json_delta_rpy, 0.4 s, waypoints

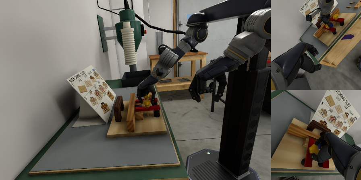R 523 -58 119, 0 1 -100, 79 -61 0, 23, tips 14 20 124, 15 71 125, 7 45 63, -9 41 57, -22 42 51. L 424 221 215, 0 0 -100, -77 64 0, 38, tips 15 -20 124, 24 -73 125, 7 -73 125, -10 -40 66, -21 -39 60. Base. Camera 775 545 417, -30 -90 -33, -93 35 -11

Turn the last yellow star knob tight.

{"right": {"position": {"x": 0.5, "y": 0.2, "z": -0.2}, "rotation": {"roll": -0.1, "pitch": 0.1, "yaw": 26.7}, "grip": 0.34, "thumb": {"thumb_x": 1.3, "thumb_y": -6.2, "thumb_z": 0.0}, "index": {"index_x": -0.1, "index_y": 7.5, "index_z": 0.0}, "middle": {"middle_x": 0.0, "middle_y": -1.0, "middle_z": 6.0}, "ring": {"ring_x": -0.8, "ring_y": -1.2, "ring_z": 4.2}, "little": {"little_x": 1.1, "little_y": -2.0, "little_z": 5.0}}, "left": {"position": {"x": -0.2, "y": -0.4, "z": 0.2}, "thumb": {"thumb_x": 0.1, "thumb_y": -0.1, "thumb_z": 0.0}, "index": {"index_x": 0.0, "index_y": -0.1, "index_z": 0.0}, "ring": {"ring_x": -0.1, "ring_y": -0.3, "ring_z": -0.2}, "little": {"little_x": 0.6, "little_y": 0.2, "little_z": -0.7}}, "base": {"forward": 0.1, "left": 0.1, "turn_left": 0.0}}
